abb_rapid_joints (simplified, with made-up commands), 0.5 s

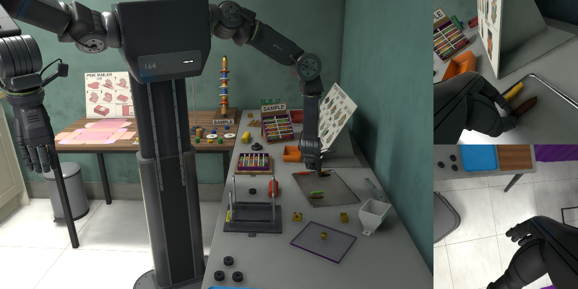R joints -42 129 21 99 119 -68 12, 421 -359 445, -70 -12 -71, 70 13 -71, 81, tips 13 -10 103, 18 89 104, 3 90 105, -11 90 102, -24 88 86. L joints 28 59 -117 63 -119 43 22, 103 576 19, 11 24 -97, 91 -42 0, 0, tips 12 -30 105, 13 -49 105, 5 -37 59, -8 -34 53, -18 -33 48. Torso joints 902. Base. Camera 1219 -265 716, -87 32 -37, 36 93 -6
T_ROB_R: MoveAbsJ [-42.5,129.3,20.8,99.0,119.1,-67.8,12.3], v10, fine, tool0;
T_ROB_R: g_MoveTo 80.6;
T_ROB_R: Set_thumb [12.5,-10.4,103.3];
T_ROB_R: Set_index [17.8,89.0,104.3];
T_ROB_R: Set_middle [3.3,89.6,105.3];
T_ROB_R: Set_ring [-10.5,89.9,102.2];
T_ROB_R: Set_little [-23.7,87.9,85.8];
T_ROB_L: MoveAbsJ [27.7,59.3,-117.5,63.5,-118.7,42.7,22.3], v10, fine, tool0;
T_ROB_L: g_MoveTo 0.5;
T_ROB_L: Set_thumb [12.5,-29.6,104.5];
T_ROB_L: Set_index [13.3,-48.7,105.5];
T_ROB_L: Set_middle [5.1,-36.5,59.4];
T_ROB_L: Set_ring [-8.3,-33.5,52.6];
T_ROB_L: Set_little [-17.8,-33.0,47.6];
Set_torso [902.1];
Set_base [0.0,0.0,0.0];

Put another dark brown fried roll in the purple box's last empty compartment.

T_ROB_R: MoveAbsJ [-42.4,129.3,20.7,99.1,119.0,-67.8,12.4], v10, fine, tool0;
T_ROB_L: MoveAbsJ [33.7,75.5,-116.2,87.1,-121.4,48.6,27.1], v200, fine, tool0;
T_ROB_L: Set_thumb [13.2,-33.7,103.3];
T_ROB_L: Set_index [13.7,-45.5,104.5];
T_ROB_L: Set_middle [5.1,-36.4,59.2];
T_ROB_L: Set_ring [-8.3,-33.6,52.3];
T_ROB_L: Set_little [-17.6,-33.0,47.5];
